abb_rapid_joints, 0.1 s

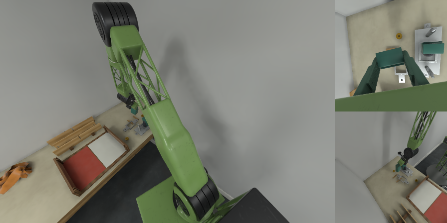R joints -7 41 120 67 -17 -4, 839 26 189, 43 -22 -87, -80 -54 -26, 52. Torso joints 816. Camera 12 154 882, 63 -36 -69, -50 -87 0
MoveAbsJ [-6.7,41.4,120.4,67.2,-16.9,-3.6], vmax, fine, tool0;
g_MoveTo 51.7;
Set_torso [815.6];

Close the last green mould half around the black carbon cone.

MoveAbsJ [-8.2,40.2,122.8,85.5,-21.6,-17.6], vmax, fine, tool0;
g_MoveTo 41.8;
